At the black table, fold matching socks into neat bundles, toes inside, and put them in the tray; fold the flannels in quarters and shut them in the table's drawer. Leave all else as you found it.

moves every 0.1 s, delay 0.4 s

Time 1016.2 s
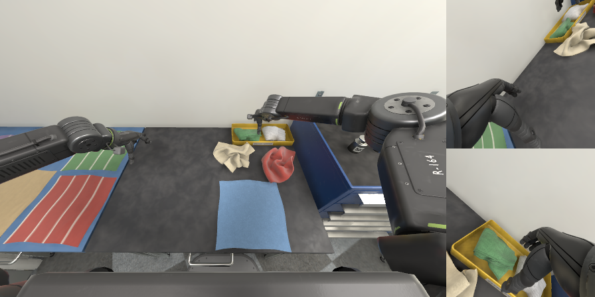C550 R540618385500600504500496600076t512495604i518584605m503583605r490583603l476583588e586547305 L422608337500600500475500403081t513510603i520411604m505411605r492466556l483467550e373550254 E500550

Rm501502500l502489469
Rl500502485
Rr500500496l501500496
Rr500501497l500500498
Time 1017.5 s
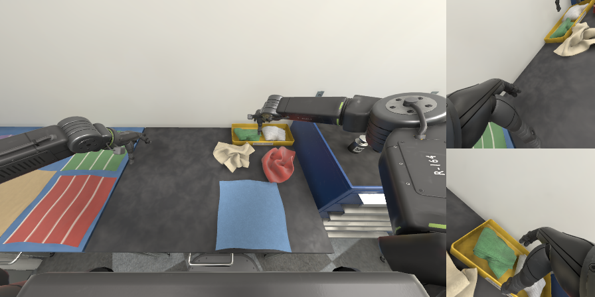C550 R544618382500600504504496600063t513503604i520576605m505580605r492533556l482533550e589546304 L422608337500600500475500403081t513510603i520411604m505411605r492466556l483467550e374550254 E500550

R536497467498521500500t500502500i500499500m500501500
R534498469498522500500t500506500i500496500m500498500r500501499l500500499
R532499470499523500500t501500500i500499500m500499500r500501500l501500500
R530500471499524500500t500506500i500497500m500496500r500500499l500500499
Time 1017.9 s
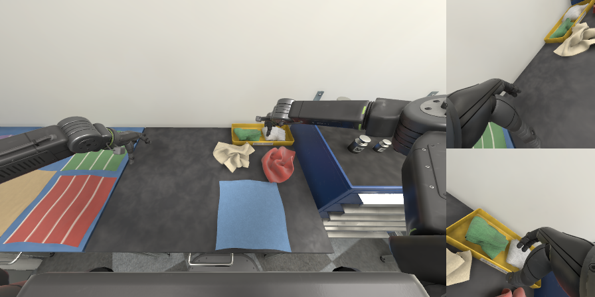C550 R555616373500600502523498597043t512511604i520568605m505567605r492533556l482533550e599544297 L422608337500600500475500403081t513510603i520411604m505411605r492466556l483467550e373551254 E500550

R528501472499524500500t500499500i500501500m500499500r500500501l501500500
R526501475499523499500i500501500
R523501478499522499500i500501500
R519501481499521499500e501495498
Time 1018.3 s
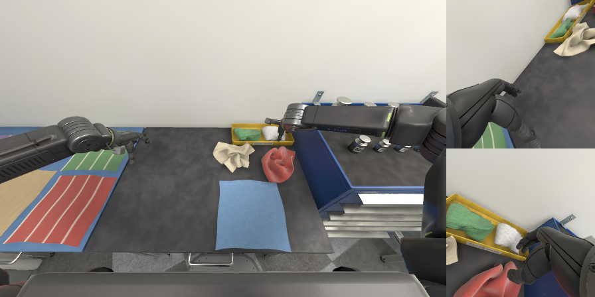C550 R566615363500600501547499589039t513514604i520565605m505566605r492534555l482533550e606544292 L422608337500600500475500403081t513510603i520411604m505411605r492466556l483467550e373550254 E500550

R515502484499520500500e498492501
R511502486499518500500e494488504
R508502489500516500500e492488506
R506501492500512499500e492489506
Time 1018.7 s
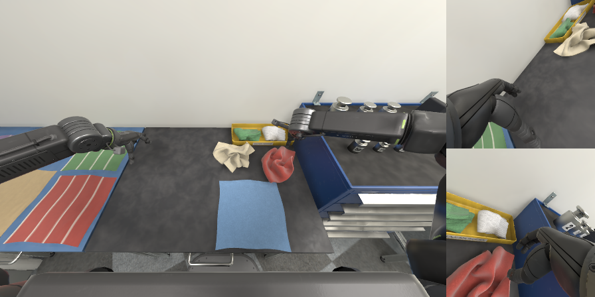C550 R572616357500600501565499576039t513514604i520566605m505565605r492534556l483533550e609544289 L422608338500600500475500403081t513510603i520411604m505411605r492466556l483467550e373551254 E500550

Re494493505
hold
R501500499500501500500
hold
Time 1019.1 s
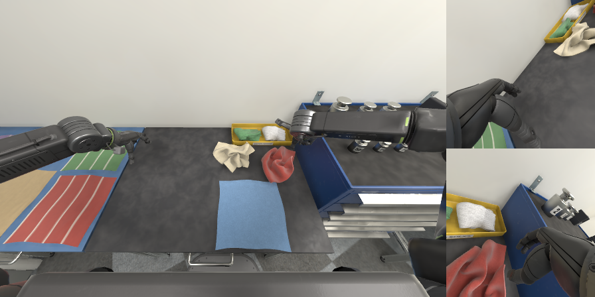C550 R576617352500600501580500560039t513513604i520566605m505565605r492534556l483533550e607540290 L422608338500600500475500403081t513510603i520411604m505411605r492466556l483467550e373550254 E500550

hold
R500499499
hold
hold
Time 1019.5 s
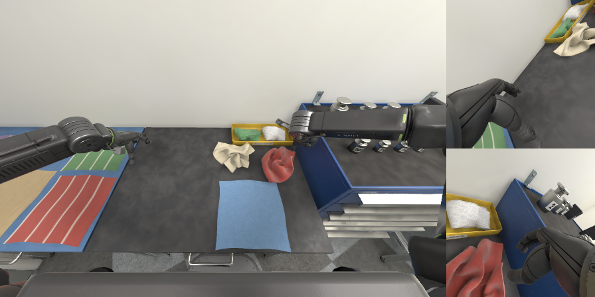C550 R577617352500600500581499558039t513513604i520566605m505565605r492534556l483533550e607540290 L422608338500600500475500403081t513510603i520411604m505411605r492466556l483467550e373551254 E500550

R500499499
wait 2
R500500501499496500500t500505500i500495500m500495500
R501501503499492499500
R502502506498487498500t500505500i500495500
R503504507498484498500t500501500i500499500m500499500
R504507509498481498500t500506499i500497500m500497500r500500499l500500499
R505510509498479498500t500501500i500499500m500500501l499500500
R507514510498477497500t500506499i500496499m500497499
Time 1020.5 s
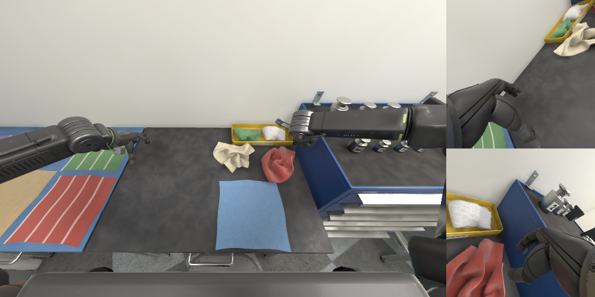C550 R577617353501600499578500562031t513517605i520561605m505561605r492534556l483533550e607540290 L422608338500600500475500403081t513510603i520411604m505411605r492466556l483467550e373551254 E500550

R507517510498477497500t500499500i500499500m500499500l500500501e506514496
R507519511499477497500e507519495
R507521511499477497500e508522494
R508524510500479497500e507526495
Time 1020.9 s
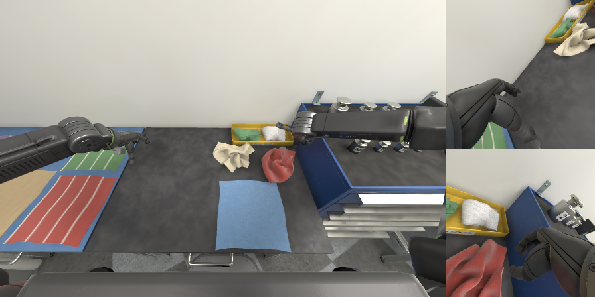C550 R578620356504600497561500579025t513521604i520559605m505559605r492534555l482533550e608541289 L422608338500600500475500403081t513510603i520411604m505411605r492466556l483467550e373551254 E500550

R508527509500480497500e505525497
R508529508501483497500e501522499
R507527506501485498500
R505519504501490499500
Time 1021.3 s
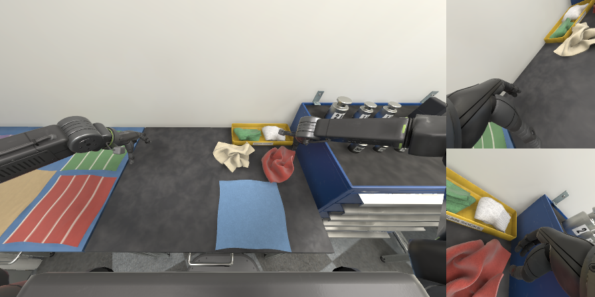C550 R580627360509600496538500592025t513520604i520558605m505558605r492534555l482533550e610547287 L422608338500600500475500403081t513510603i520411604m505411605r492466556l483467550e373550254 E500550

R502510501
hold
hold
hold
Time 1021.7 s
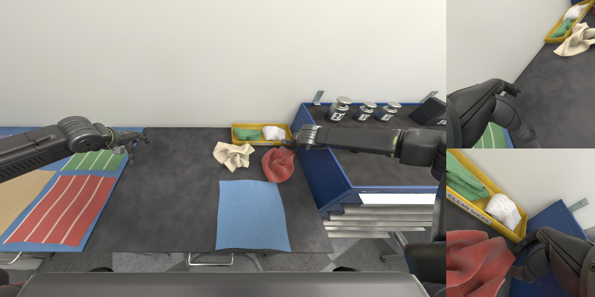C550 R583635363512599498522499598025t513520604i520558605m505558605r492534555l482533550e610553287 L422608338500600500475500403081t513510603i520411604m505411605r492466556l483467550e373550254 E500550

R501503500
R501507501
R502512502
R502514502
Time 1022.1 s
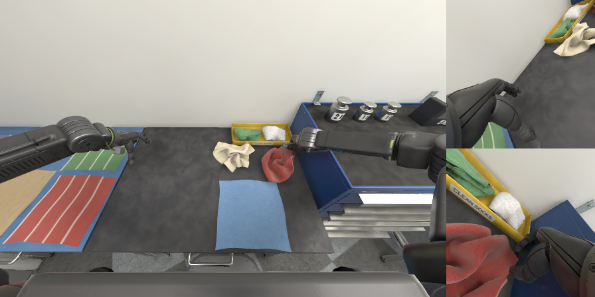C550 R583636363512599499520498598025t513520604i520558605m505558605r492534555l482533550e610553287 L422608338500600500475500403081t513510603i520411604m505411605r492466556l483467550e373550254 E500550

R502516502
R502516502
R502515502
R502512502
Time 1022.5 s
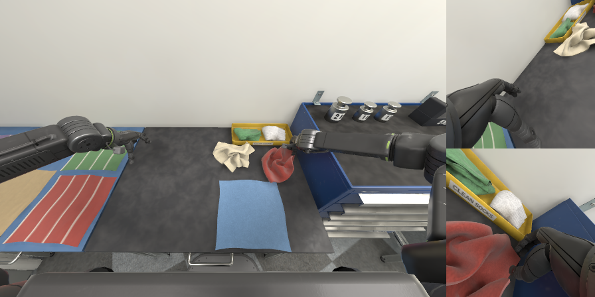C550 R583640364512599499520498598025t513520604i520558605m505558605r492534555l482533550e610555288 L422608338500600500475500403081t513510603i520411604m505411605r492466556l483467550e373550254 E500550

R501508501
hold
hold
Ri500502500
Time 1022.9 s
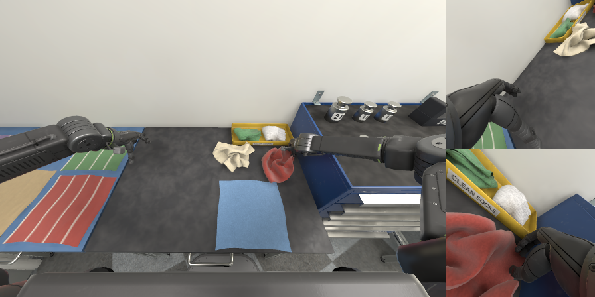C550 R584645365512599499520498598025t512520604i520557605m505558605r492534555l482533550e608558290 L422608338500600500475500403081t513510603i520411604m505411605r492466556l483467550e373550254 E500550

Rt501501501
hold
Rt501505500i501498501m500495500
R501503498t501506500
Rt501506500i500497501m500495500
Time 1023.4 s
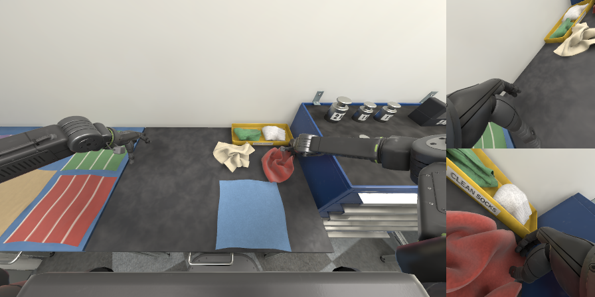C550 R584645365512599499520498598025t512519604i519557605m505558605r492534555l482533550e608558290 L422608338500600500475500403081t513510603i520411604m505411605r492466556l483467550e374550255 E500550

R501503497t501505500i500495500m500495500
Rt501505500i500494500m500495500
R500504496t501506500i500493500m500495500
Ri500494500m500495500
R500504496t500506500i500493500m500495500
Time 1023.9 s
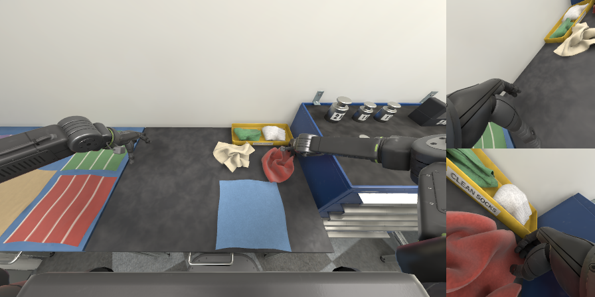C550 R584645365512599500520498598018t512524605i520556606m505553605r492534555l482533550e608558290 L422608338500600500475500403081t513510603i520411604m505411605r492466556l483467550e374550255 E500550

Rt500506500i500493500m500494500
R500504496t500507499i500495499m500494499
Rt500508499i500499499m500493499
Ri500499499
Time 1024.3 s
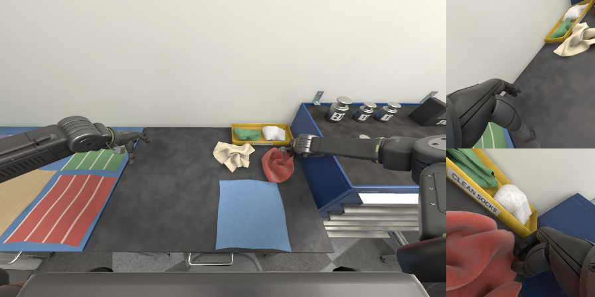C550 R584645365512599500520498598006t512529605i520548606m505547606r492534555l482533550e608558290 L422608338500600500475500403081t513510603i520411604m505411605r492466556l483467550e374550255 E500550

Rt501510497i499494499m499495498l500500499
Rt502516494i498490497m498492495r500500498l500500498
Rt502520492i497489496m498490494l501500498
Rr500500498l501500498
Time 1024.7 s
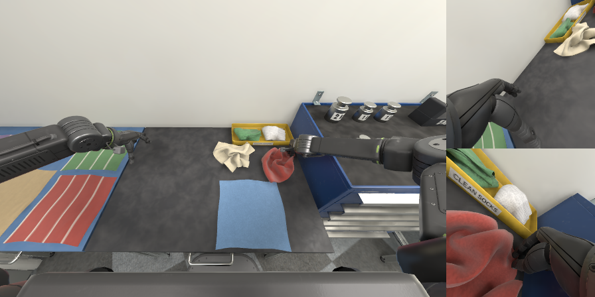C550 R584645364512599500520498598001t512531606i520545606m506544607r492534555l482533550e608558290 L422608338500600500475500403081t513510603i520411604m505411605r492466556l483467550e374550255 E500550

Rr500500498l501500498
Rt502512495r500500498
Rr500500498l500500498
R501502498r500500498l500500498
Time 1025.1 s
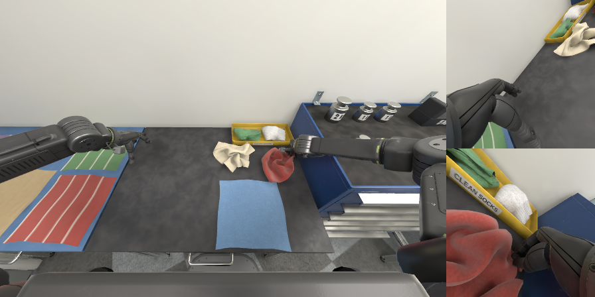C550 R584645364512599500520498598000t512539603i520540605m504539604r492534553l482533548e608558290 L422608338500600500475500403081t513510603i520411604m505411605r492466556l483467550e374550255 E500550

R500496497r500500498
R498489496501499500500r500500498l500500498
R497481496r500501498
R496475495502498500500l500501498
R494472495502498501500r500501499
R493470494502498501500r500501499
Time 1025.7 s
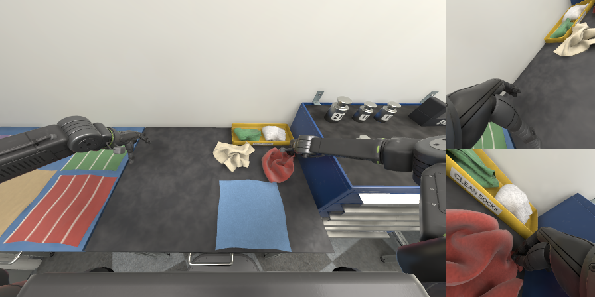C550 R584644363512599499520498598000t512540603i520540605m504539604r492534550l482533545e609557289 L422608338500600500475500403081t513510603i520411604m505411605r492466556l483467550e373550254 E500550

R492469494503497501500l500501499
R491468493504496501500r499501499
R490466492507495502500i498495498m501495498
R489465490508494503500
